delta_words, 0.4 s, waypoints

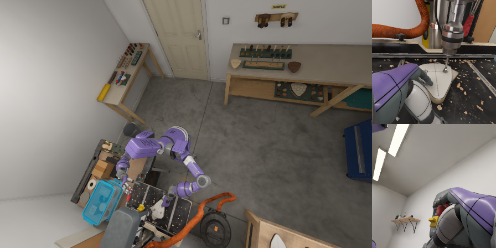R -633 1035 -58, 86 25 -44, 8 -93 -36, 96, tips 15 -13 123, 21 104 125, 4 106 125, -12 108 122. L -511 1329 -176, -58 81 11, 13 -5 99, 57, tips 15 2 124, 15 -96 125, 6 -43 74, -10 -40 66. Base. Camera 1553, -20 90 38, 98 21 0

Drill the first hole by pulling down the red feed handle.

R right 2 down 15 near 2 tipnear 1 tipleft 2t500500500i500502499m500500500r499494502 L down 2 tipaway 1 close 1t500501500i499503500m500500500r500499500 B500500500
